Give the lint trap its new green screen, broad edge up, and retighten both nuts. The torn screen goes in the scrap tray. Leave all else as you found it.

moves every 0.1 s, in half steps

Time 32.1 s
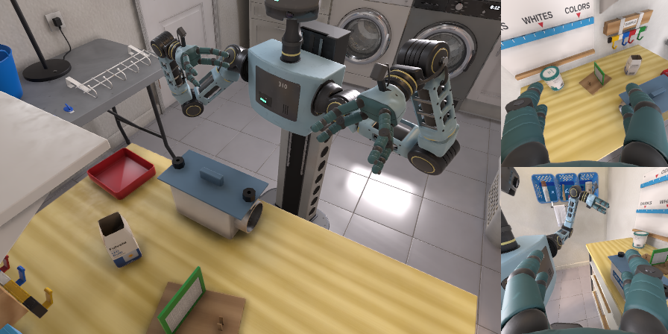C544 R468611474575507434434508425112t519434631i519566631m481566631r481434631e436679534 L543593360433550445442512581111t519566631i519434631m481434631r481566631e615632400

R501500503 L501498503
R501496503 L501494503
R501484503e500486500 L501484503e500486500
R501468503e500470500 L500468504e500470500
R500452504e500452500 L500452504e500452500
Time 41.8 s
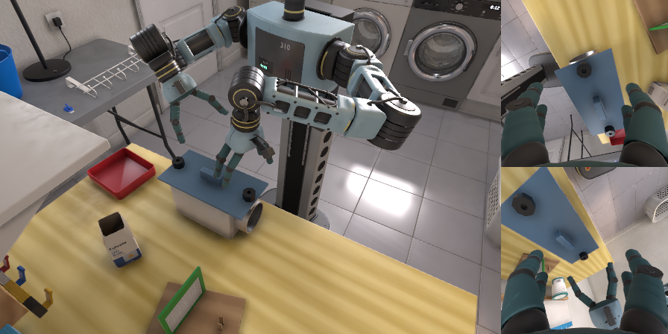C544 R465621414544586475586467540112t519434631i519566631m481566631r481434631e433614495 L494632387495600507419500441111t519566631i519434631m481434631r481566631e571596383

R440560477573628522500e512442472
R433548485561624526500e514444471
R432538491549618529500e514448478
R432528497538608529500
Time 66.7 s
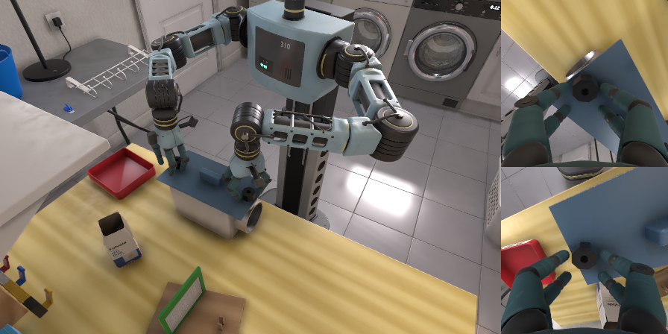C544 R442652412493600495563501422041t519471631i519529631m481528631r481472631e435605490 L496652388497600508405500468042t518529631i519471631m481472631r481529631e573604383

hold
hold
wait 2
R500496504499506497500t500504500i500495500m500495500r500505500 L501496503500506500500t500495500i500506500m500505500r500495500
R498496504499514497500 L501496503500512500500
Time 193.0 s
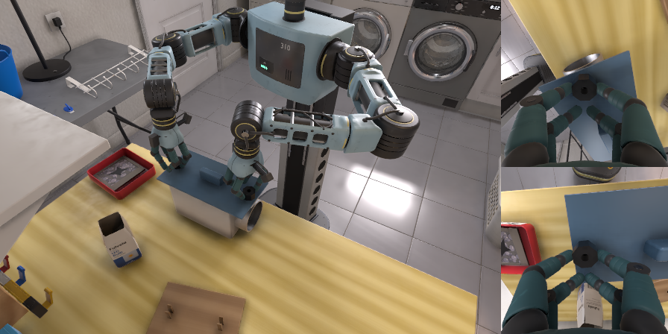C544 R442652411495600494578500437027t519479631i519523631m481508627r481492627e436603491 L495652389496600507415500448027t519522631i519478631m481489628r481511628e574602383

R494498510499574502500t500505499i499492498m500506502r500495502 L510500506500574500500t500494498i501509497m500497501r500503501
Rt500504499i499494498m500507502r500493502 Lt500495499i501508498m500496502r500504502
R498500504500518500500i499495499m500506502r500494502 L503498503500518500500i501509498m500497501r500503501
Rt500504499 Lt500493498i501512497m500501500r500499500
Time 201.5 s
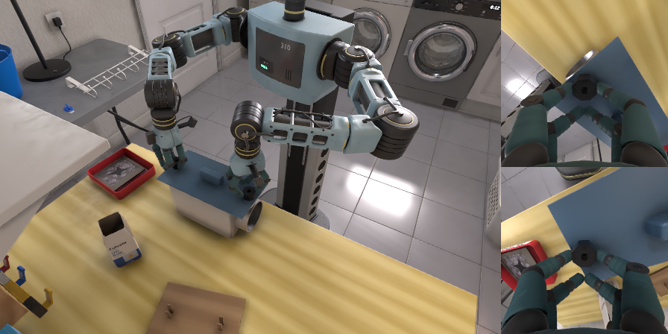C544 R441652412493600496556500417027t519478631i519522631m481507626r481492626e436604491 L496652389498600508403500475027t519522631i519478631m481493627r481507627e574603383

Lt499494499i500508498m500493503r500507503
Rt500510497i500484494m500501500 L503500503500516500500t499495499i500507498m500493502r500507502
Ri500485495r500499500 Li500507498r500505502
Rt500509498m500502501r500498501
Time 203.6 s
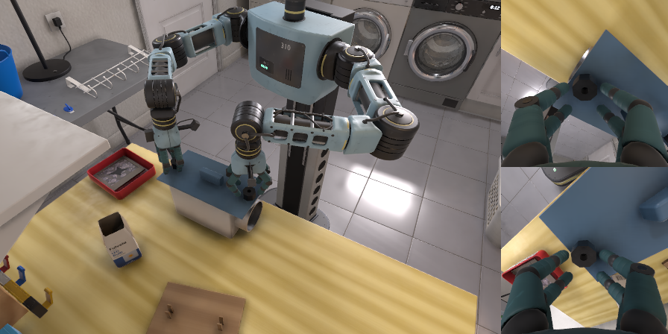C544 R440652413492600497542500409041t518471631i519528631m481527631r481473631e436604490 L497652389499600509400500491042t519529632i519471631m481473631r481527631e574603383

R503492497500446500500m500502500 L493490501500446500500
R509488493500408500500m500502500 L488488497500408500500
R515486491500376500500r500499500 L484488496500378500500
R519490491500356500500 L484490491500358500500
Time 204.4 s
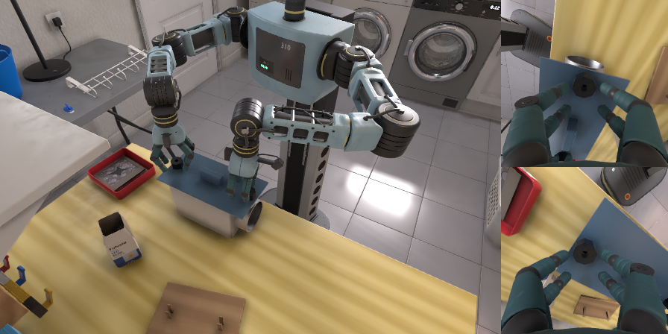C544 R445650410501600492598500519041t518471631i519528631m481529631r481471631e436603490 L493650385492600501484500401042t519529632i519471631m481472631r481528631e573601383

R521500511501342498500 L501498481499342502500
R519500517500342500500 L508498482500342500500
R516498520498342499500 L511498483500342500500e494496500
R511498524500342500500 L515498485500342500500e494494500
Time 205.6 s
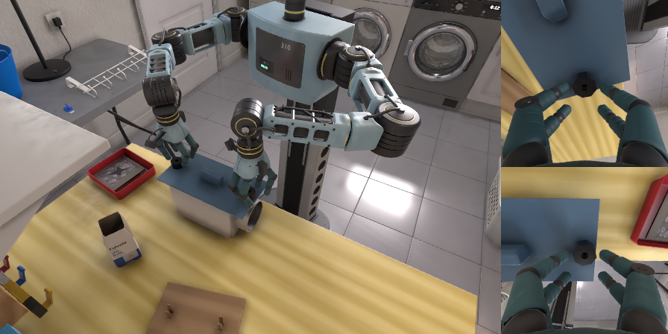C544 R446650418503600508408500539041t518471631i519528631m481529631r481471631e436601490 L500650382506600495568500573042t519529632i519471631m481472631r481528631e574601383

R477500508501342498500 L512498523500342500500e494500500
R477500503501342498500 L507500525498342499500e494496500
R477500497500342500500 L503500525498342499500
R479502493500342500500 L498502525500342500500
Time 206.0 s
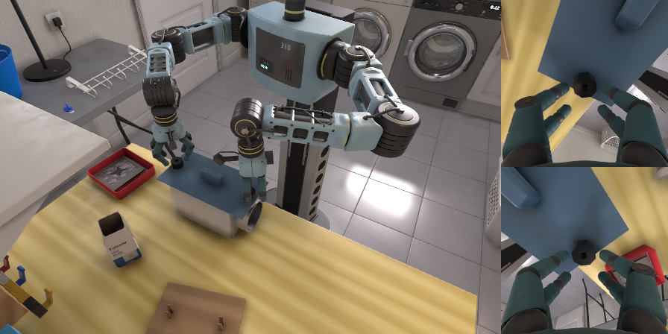C544 R443650418496600507410500457041t518471631i519528631m481529631r481471631e436600491 L502650385508600500491500600042t519529632i519471631m481472631r481528631e573601383

R482506490500344500500 L494506526500344500500
R487508490500362500500 L491508520500362500500
R491510490500388500500 L490510518500388500500
R493508495500426500500 L493506512500426500500
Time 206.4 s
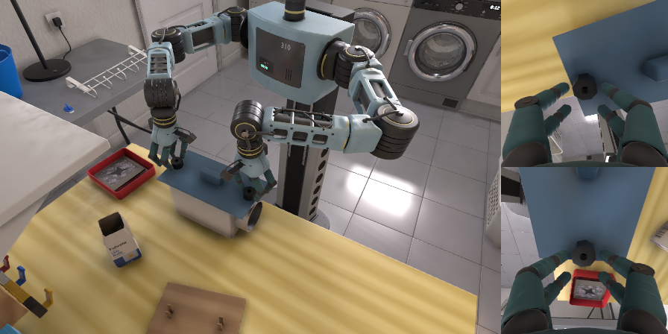C544 R440652416492600503460500408041t518471631i519528631m481529631r481471631e436600491 L500651388506600506428500569042t519529632i519471631m481472631r481528631e573603383

L497504507
hold
R501500503500494500500
hold
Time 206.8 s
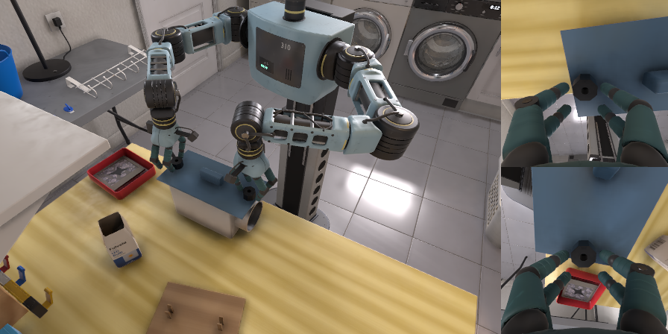C544 R440652416492600503471500404041t518471631i519528631m481529631r481471631e436600491 L500652388505600507420500560042t519529632i519471631m481472631r481528631e574603383

hold
hold
R500498504t500505500i500495500m500495500r500505500 L500498504t500494499i500506499m500504500r500495500
R502496505500502500500 L500496504
Rt500505500i500495500r500505500 Lt500494500i500505500m500504500r500495500
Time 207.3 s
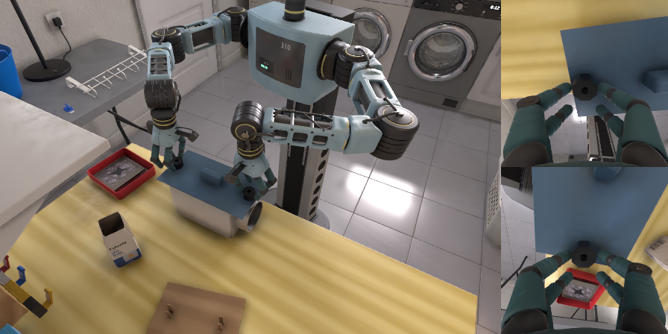C544 R440652416492600503471500404033t518475631i519525631m481525631r481475631e436600491 L500652388505600507420500560033t519524631i519475631m481475631r481525631e574603383

R502496505500504500500t500505500i500495500m500495500r500505500 L502496505500502500500t500495500i500504500m500504500r500495500
R501498507500516500500i500496500m500495500r500505500 L504498502500522500500t500498500i500504500m500504500r500496500
R501498507500532500500t500504499i500494499m500494499r500506499 L507498499500546500500i500501500m500501500r500499500e498492499
R504498510500554500500t500511496i500482493m500484494r500516494 L509500493500580500500t500492497i500512496m500510497r500489496
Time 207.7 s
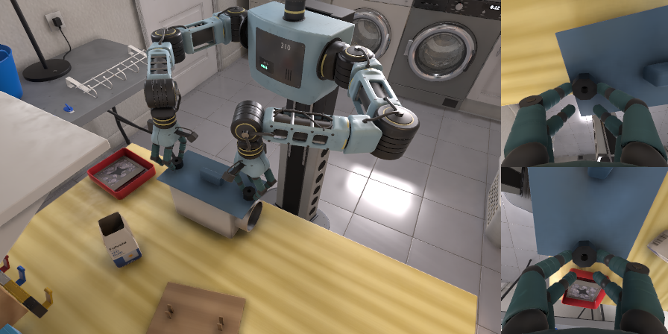C544 R440652416492600504462500408029t518478631i519523631m481519630r481481630e436600491 L500652388506600506429500571030t519523631i519477631m481478631r481521631e574603383

R505498513499572502500t500518492i500471487m500475488r500525488 L511498489500608500500t500484494i500523491m500521492r500478491
R507498514497584501500t500519492i500471486m500477488r500523488 L508498486500626500500t500478491i500531486m500528487r500472486
R510498513497586501500t500520493i500470487m500486494r500514493 L506498485500630500500m500520490r500480490
R508498512500578500500t500518494i500472488m500491496r500509496 L504498486500618500500t500479493m500512495r500489495
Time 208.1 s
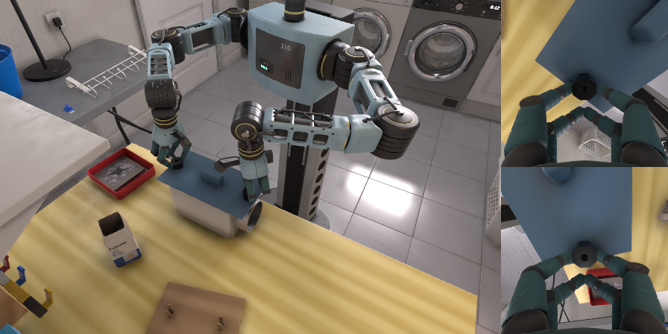C544 R442652418494600506427499432026t518479630i519521631m481506625r481495625e436600491 L502652385508600501486500599026t519521630i519478630m481494625r481505625e574602383

R509498510500564500500t501517494i500473489m500492497r500508497 L502498490500596500500t500482494i500527489m500509496r500491497
R506498507500542500500t501516495i500475491m500494498r500507498 L500498494500564500500t500483494i500525490m500507497r500493497
Rt500514496i500478492m500496499r500505499 Lt500486495i500522492m500504498r500496498
R502498505500510500500t500512496i500480493m500498499r500503499 Lt500489497i500518494m500501500r500499500
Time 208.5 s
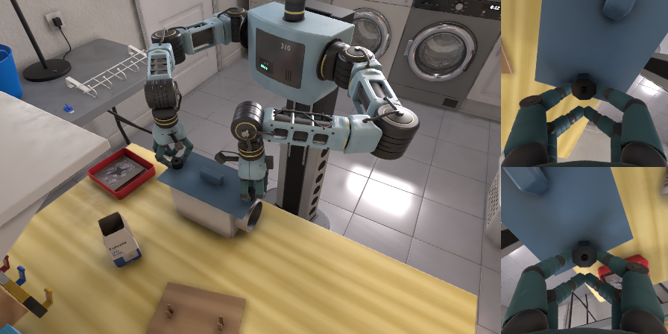C544 R442652419495600507413500450026t518479631i519522631m481507626r481494627e436601491 L502652384508600498520500598026t519521630i519478631m481493626r481505626e574603383

Rt500511497i500483494m500499500r500500499 Lt500491498i500515496m500498501r500502501
Rt500509498i500486496m500503501r500497501 Lt499492498i500514496m500497501r500504501
Rt500507498i500488496m500504501r500496501 Lt499492498i500512496m500496501r500505501
Ri500489497m500505502r500496502 Lt500493498i500511497m500496501r500505501
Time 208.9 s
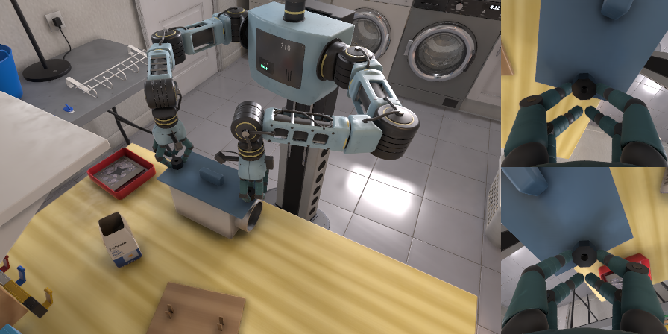C544 R442652419495600508413500451027t518478631i519522631m481509627r481491627e436601491 L502652384508600498521500598027t518521631i519478631m481490627r481509627e574603383

Rt500506499r500496502 Lm500497501r500503501
Rt500508498i500487496m500501500r500499500 Lt500491498i500515496m500501500r500498500
Ri500486496m500499499r500501499 Lt500489496i500518494m500505498r500495498
Lm500506498r500494498
Rm500499500r500501500 Lt500489497i500517495m500503499r500497499
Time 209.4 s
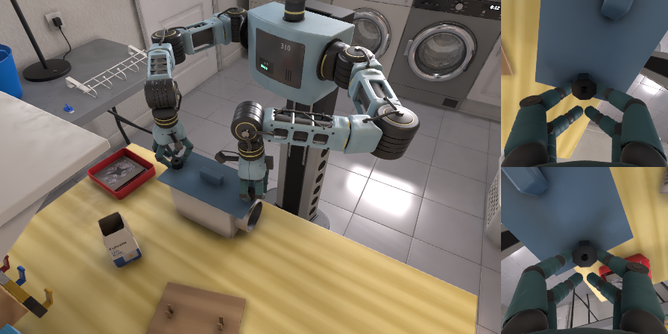C544 R443652419495600508413500451027t518478631i519522631m481511628r481490628e436601491 L502652384508600498521500598027t519521631i519478631m481492627r481507626e574603383

R501498503498504499500m500499500r500501500 L501498503500504500500t500491497i500515495m500499500r500500501
R503498503498522499500 L500498500500522500500t500491498i500514496m500498501r500502501e494490500
R507498505498544499500 L499498497500546500500t500492498i501513496m500497501r500503501
R512498507500576500500 L496498494500576500500t500493498m500497501r500503501
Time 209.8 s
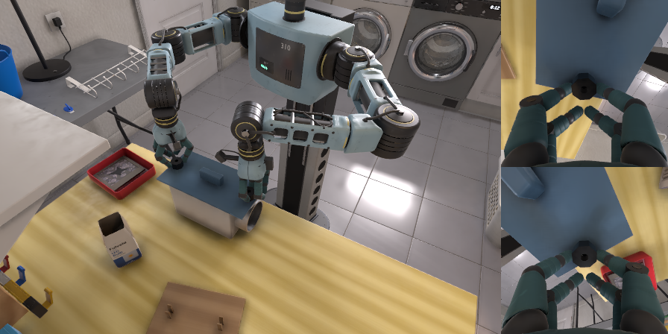C544 R443652419496600508409500459027t518478631i519522631m481510628r481491628e436601491 L502652383508600498530500595027t519521631i519477631m481491627r481508627e574602383

R515498506500600500500i500487496m500501500r500499500 L493498491500602500500i501512497m500497501r500503501
R517498505500618500500t500507499i500488497m500502501r500498501 L489498491500618500500i501512497
R519498501500622500500 L486498492500622500500i501513496r500501500
R517498501500612500500t500507498 L487498495500612500500t499492498i501515496m500501500r500499500
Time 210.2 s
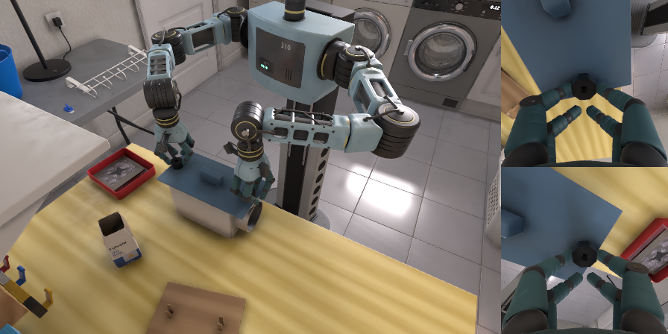C544 R445652419501600508401500515028t518478631i519522631m481511628r481490628e436601491 L500652381506600494577500564027t519521631i519477631m481488628r481511628e574602383

R513500499500592500500t500506498i500490497m500503501r500497501 L488498497500592500500t499491498i501515495m500502499r500498499
R508500501500562500500t500504498i500492497m500504501r500496501 L492498499500562500500i501516495m500503499r500497499
Rt501503499i500493498m500505501r500495501 Li501514496m500501500r500499500
R503498503t501504499i500492498m500502501r500498501 Lt500492498i501513496m500499501r500501501
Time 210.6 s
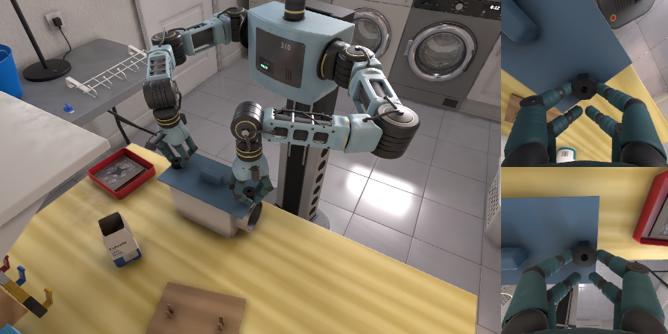C544 R447652418505600507415500553028t518478631i519522631m481515629r481486629e436602491 L499652380503600492596500529027t518521631i519477631m481490627r481509627e574602383

Rt500508498i500487496m500496499r500504499 Lt500494498i501511497m500496501r500504501
Rt500512496i500480493m500489496r500511496 Lt500495499i501509498m500495502r500505502
Rt500514495i500477491m500486494r500514494 Lt500496499i501507498m500494502r500506502
Rt500513496i500479492m500492496r500508496 Lt500495499i501509498m500497501r500503501
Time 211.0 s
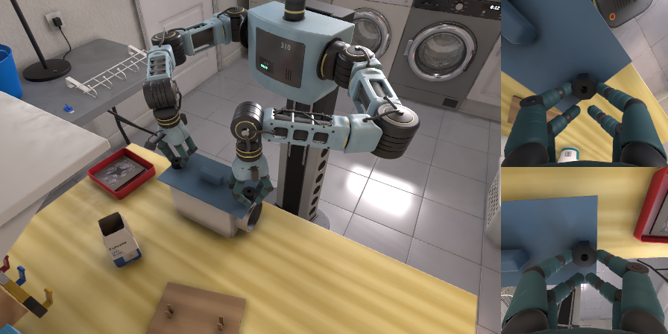C544 R447652418505600507416500554027t518479631i519522631m481507627r481494627e436602491 L499652380503600492596500527028t519522631i519477631m481485629r481513629e574602383

Rt500510497i500483494m500499500r500501500 Lm500500499r500500499
Rt500508498i500486495m500503501r500497501 Lt500493498i501512496m500503499r500497499
Rt500507499i500488497m500505502r500495502 Lt499492498i501513496m500504499r500496499
R501498503499504502500t500505499i500490497m500506502r500494502 L500498504499502502500t499491497i501515495m500505498r500495498
R502498501499522502500m500505502r500495502 L498498504499510502500i501514496r500497499
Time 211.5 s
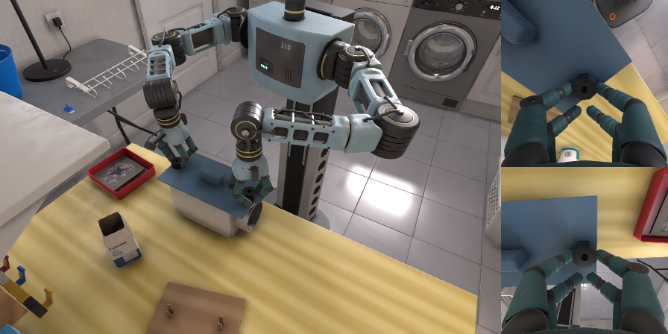C544 R447652418504600507417500555028t518478631i519522631m481512628r481489628e436602491 L499652380502600492596500527027t519521631i519477631m481489628r481510628e574602383

R505498498499544502500i500491498m500504502r500496502 L497498503500520500500t500492498i501513496m500501500r500499500e498494499
R509498495498576499500i500490497m500502500r500498500 L495498502500534500500t500493499i501512497m500498501r500502501
R510498491498600499500i500489497m500499500r500500499 L494498504500546500500t500494499i501511497
R509500489498618499500m500499500 L492498503500552500500t500494498i501510497m500497501r500503501
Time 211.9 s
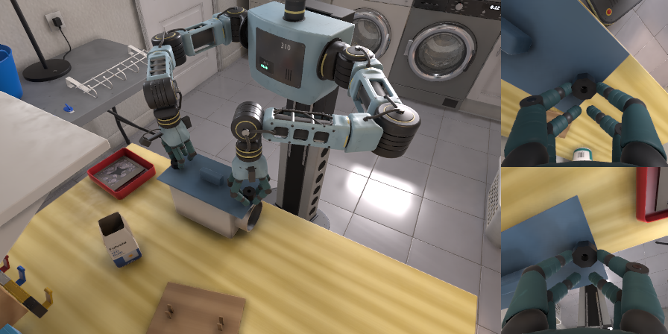C544 R448652417507600504444500583028t518478631i519523631m481513629r481487628e436602491 L498652380501600492600500510028t519521631i519477631m481488628r481511628e574601383

R508498486500622500500t501507498i500487496m500498499r500502499 L492498503498554499500t499496499i501508498m500495502r500504502
R505498487500612500500i500486496m500497499r500503500 L494498504498550499500i501507498m500495501r500505501
R504498491500592500500t501508498 L494498504500542500500i501508498m500497501r500503501
R502498494500562500500r500502500 L497498503500528500500t499494498i501511497m500501499r500499499
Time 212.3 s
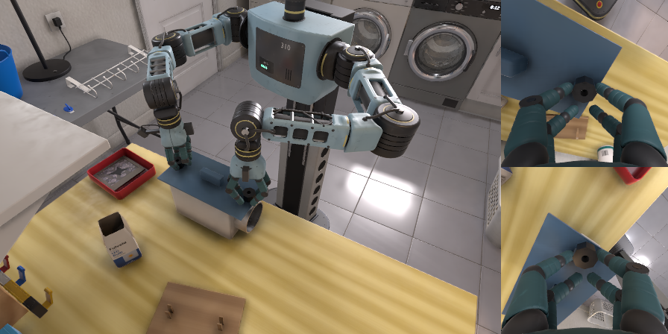C544 R449652415508600500498500600028t518478631i519523632m481511628r481490628e436603491 L497652380499600492599500484028t518522631i519477631m481483630r481515630e574602383

Rt501508498 Lt500493498i501513496m500504499r500496499
Rt500505499i500488497m500502501r500498501 Lt500494499i501508498m500501500r500499500
Rt500503499i500491497m500505501r500495501 L500498504t500492498i501509498m500502500r500499500
Rt500502500i500492498m500506502r500494502 Li501510497r500499499
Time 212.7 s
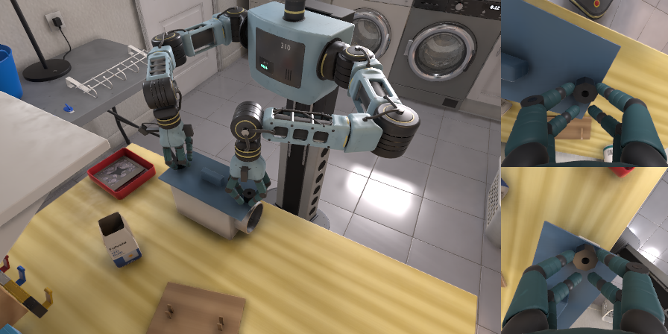C544 R449652414508600500508500600027t518479631i519523631m481513629r481487629e436603491 L496652380499600492598499480027t518522632i519479631m481486629r481513629e574602383

Rt500501499i500493498m500505501r500495501 Li501509497m500502499
Rt500501500m500504501r500496501 Li501509498m500501500
Rt500502499m500501500r500499500 Lt500493498i501508498m500499500r500501501
Rt500505499i500487496m500496499r500504499 Li501507498
Rt500509497i500482494m500490497r500510497 Lt500494498i501506498m500498500r500502501
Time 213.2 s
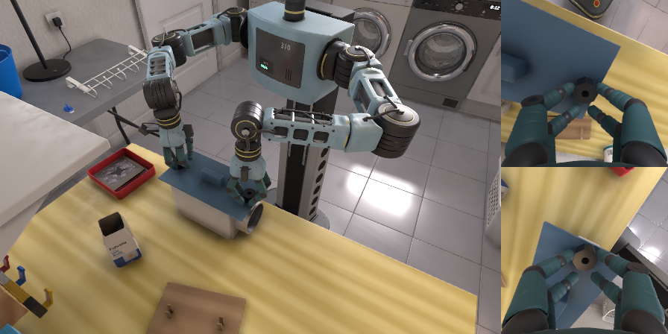C544 R449652414508600499509500600028t518479631i519523631m481516630r481484630e436603491 L497652380499600492598499480027t518522632i519479631m481486629r481513629e574602383

Rt500508498i500485495m500492497r500508497 Lt500495499i501504499
Rt500502500i500495499m500501500r500499500 Lt500498500i500501500m500501500r500500499
Rt500498500i500502500m500508502r500492502 Lt500501500i500499500m500500501
Rt500496500i500504500m500510502r500490502 Lt500503500i500497500m500498500r500502500
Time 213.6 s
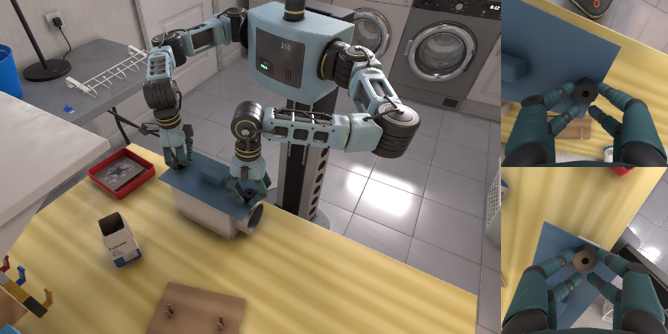C544 R449652414508600499509500600028t518479631i519523631m481513628r481488628e436603491 L497652380499600492598500480029t518524632i519479631m481486629r481513629e574602383

R501500503t500494500i500506500m500510502r500490502 Lt500505500i500495500m500495500r500505501
Rt500493500i500507499m500511501r500488501 Lt500507499i500493500m500489501r500512502
Rt500496500i500504500m500509501r500490501 Lt500503500m500489502r500512502
Ri500501500r500493501 Lt500501500m500491502r500510502
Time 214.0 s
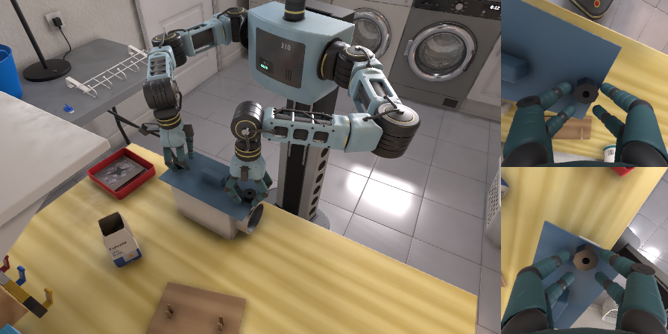C544 R449652414508600499508500600042t518472631i519530631m481525630r481475630e436603491 L496652380499600492598500480041t518530631i519473631m481477630r481522630e574602383

Ri500499500m500504501 Lt500499500r500506501
Lm500497500
R500498504r500499500 Lr500502500
R500492504 L501494503
R500486504 L501486503
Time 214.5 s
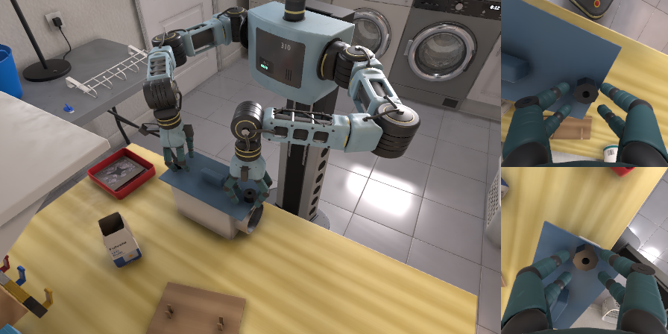C544 R449652414508600499508500600041t518472631i519529631m481528631r481472631e436603491 L496652380499600492598500480042t518529631i519471631m481472631r481528631e574602383

R501476503 L501476503
R501470503 L500470504
R501474503 L500474504
R500484504
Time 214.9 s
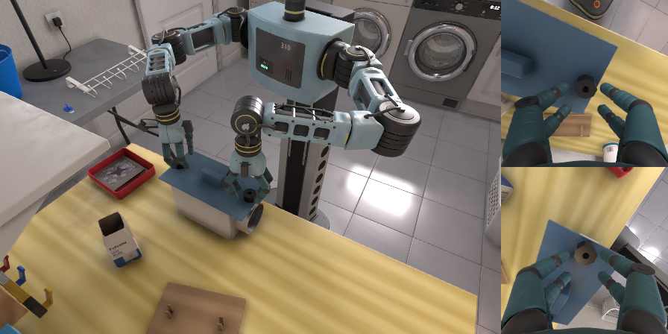C544 R449648414508600499508500600041t518472631i519529631m481528631r481472631e436601490 L497648380499600492598500480042t518529631i519471631m481472631r481528631e574600383

hold
hold
hold
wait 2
R501500507500476500500 L504498502499476502500
